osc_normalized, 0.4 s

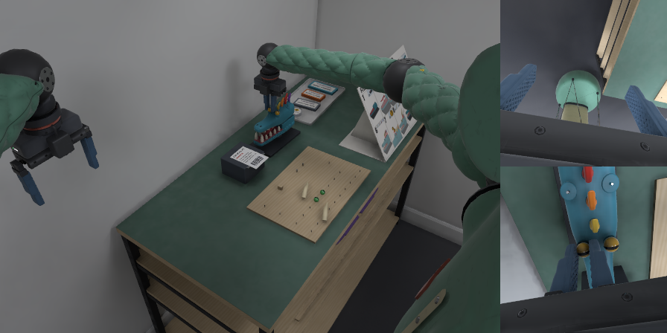R 901 -742 156, 0 -1 -100, -100 -2 0, 15. L 783 115 499, 0 0 -100, 0 -100 0, 110. Base. Camera 153 374 1007, 46 -61 -65, -81 -58 -4

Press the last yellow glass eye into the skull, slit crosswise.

[-0.006, 0.001, -0.060, 0.000, 0.000, 0.000, 1.00, -0.003, 0.004, 0.001, 0.000, 0.000, 0.000, -1.00, 0.000, 0.000, 0.000]
